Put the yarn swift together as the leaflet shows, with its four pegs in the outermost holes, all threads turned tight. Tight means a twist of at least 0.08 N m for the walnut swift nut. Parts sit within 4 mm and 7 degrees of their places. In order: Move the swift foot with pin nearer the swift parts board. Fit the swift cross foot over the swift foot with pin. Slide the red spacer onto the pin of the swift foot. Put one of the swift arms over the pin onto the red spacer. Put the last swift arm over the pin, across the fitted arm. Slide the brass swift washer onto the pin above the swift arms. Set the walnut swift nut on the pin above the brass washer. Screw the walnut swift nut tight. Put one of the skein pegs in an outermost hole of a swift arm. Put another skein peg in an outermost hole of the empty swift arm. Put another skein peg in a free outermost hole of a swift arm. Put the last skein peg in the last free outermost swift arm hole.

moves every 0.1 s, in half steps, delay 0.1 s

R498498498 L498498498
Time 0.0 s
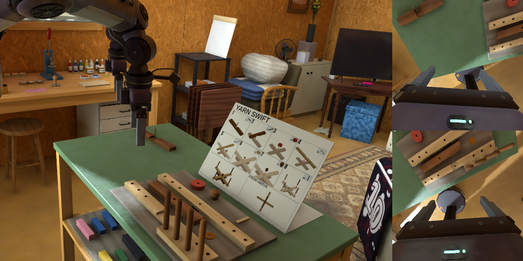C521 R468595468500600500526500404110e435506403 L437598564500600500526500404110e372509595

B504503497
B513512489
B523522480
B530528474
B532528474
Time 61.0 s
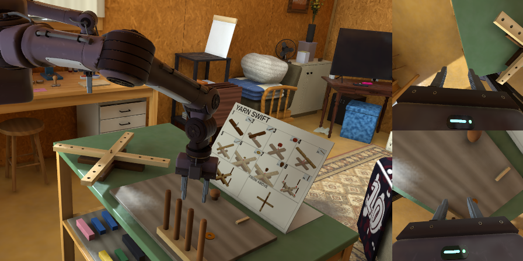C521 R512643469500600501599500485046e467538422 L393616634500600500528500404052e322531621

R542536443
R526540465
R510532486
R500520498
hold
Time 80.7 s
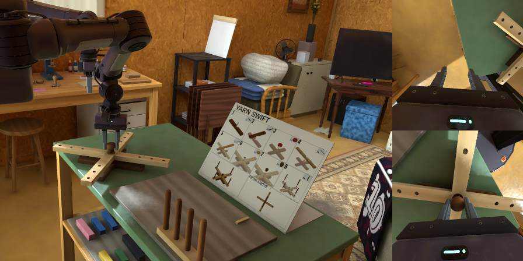C521 R432648559500600500400500492031e456534504 L392617635500600500528500404052e322531621

R497502496500558500500
R497500496500582500500
R497500496500592502500
R497502496500592502500
R497502496500592500500
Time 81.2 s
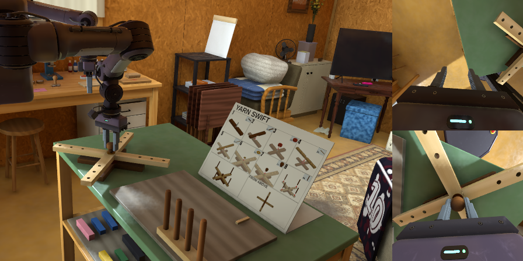C521 R432648559500600500421500561031e459541500 L392617635500600500528500404052e322531621

R497502496502592500500
R497500496502592500500
R497502496500590502500
R495502497500590502500
R495502497502592500500
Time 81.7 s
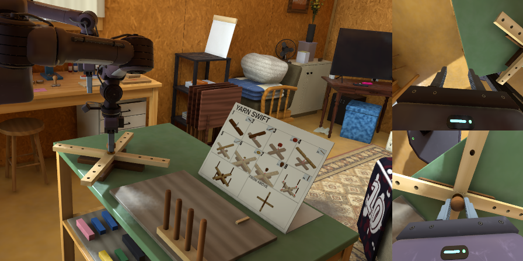C521 R432648559500600500496500600031e461550497 L392617635500600500528500404052e322531621

R497502496502592500500
R497502496500590502500
R498500498500590502500
R497500496502592500500
R497502496502592500500
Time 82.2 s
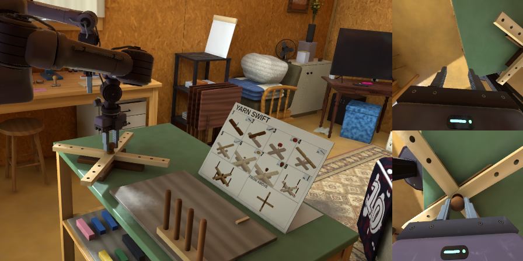C521 R432648559500600500574500567031e460558495 L392617635500600500528500404052e322531621

R498502498502592500500
R498502498502592500500
R498500498502592500500
R498502498502590500500
R498502498502590500500
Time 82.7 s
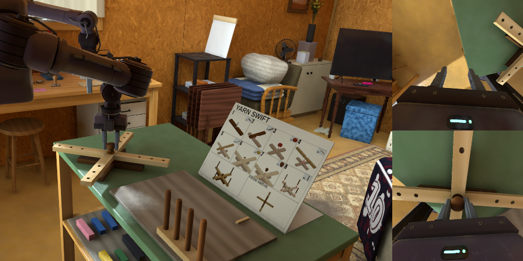C521 R432648559500600500600500494031e460563493 L392617635500600500528500404052e322531621

R497502496500592500500
R499502496500570500500
R499502496500532500500
hold
hold
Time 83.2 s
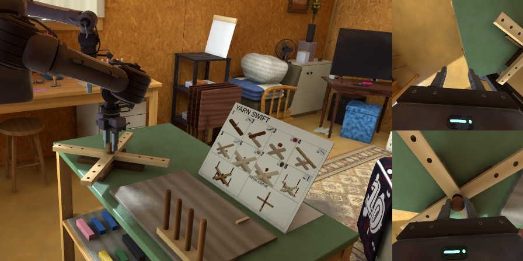C521 R432648559500600500580500440031e458568492 L392617635500600500528500404052e322531621

R500498498
hold
hold
hold
R499498496500500500512
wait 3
